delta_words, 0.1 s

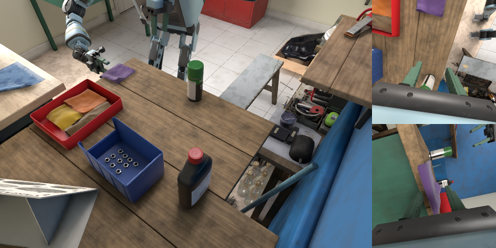R -394 745 1026, 81 -3 -59, -2 -100 2, 51. L -112 507 952, -13 98 -16, 59 21 78, 54. Base. Camera 750, -1 75 66, 100 1 0

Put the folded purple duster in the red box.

R right 4 up 2 near 4 tipnear 1 tipright 1 B500500500
